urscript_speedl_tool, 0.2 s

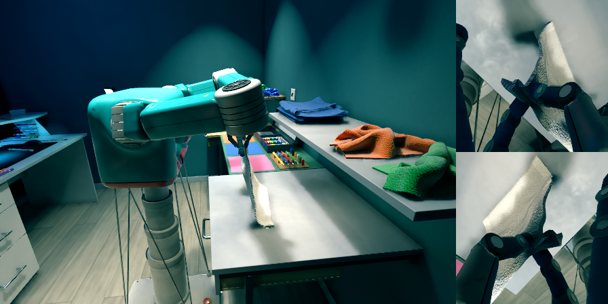R 43 246 767, 24 97 2, -97 23 11, 2, tips 0 -7 122, 81 0 120, 0 9 123, -75 0 122. L 31 245 974, 24 97 2, 94 -23 25, 3, tips 0 5 122, 75 0 122, 0 -12 121, -76 0 122. Base. Camera 1298, -1 33 94, 100 3 0

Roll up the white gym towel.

speedl(in_tool([0.000, 0.008, -0.157, -0.05, 0.02, 0.00]), a=5) # right
rq_move(255) # right
set_thumb([0.000, 0.000, 0.000]) # right
set_index([0.000, 0.000, 0.000]) # right
set_middle([0.000, 0.000, 0.000]) # right
set_ring([0.000, 0.000, 0.000]) # right
speedl(in_tool([0.003, -0.005, -0.157, 0.07, -0.01, 0.00]), a=5) # left
rq_move(255) # left
set_thumb([0.000, 0.000, 0.000]) # left
set_index([0.000, 0.000, 0.000]) # left
set_middle([0.000, 0.000, 0.000]) # left
set_ring([0.000, 0.000, 0.000]) # left
set_base([0.000, 0.000, 0.00])
